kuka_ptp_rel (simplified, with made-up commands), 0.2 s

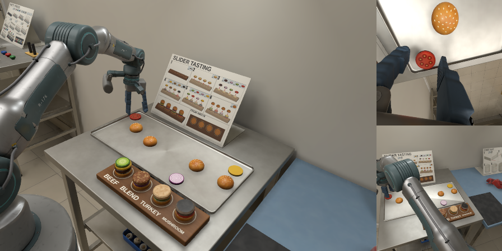R joints 11 57 60 5 67 -40, 720 -119 55, -6 9 -99, -45 89 11, 61. Torso joints 205. Base. Camera -321 -434 648, 85 4 -52, 8 -99 6

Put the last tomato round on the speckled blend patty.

PTP_REL {A1 -0.01, A2 0.27, A3 -0.03, A4 0.01, A5 -0.23, A6 -0.01}
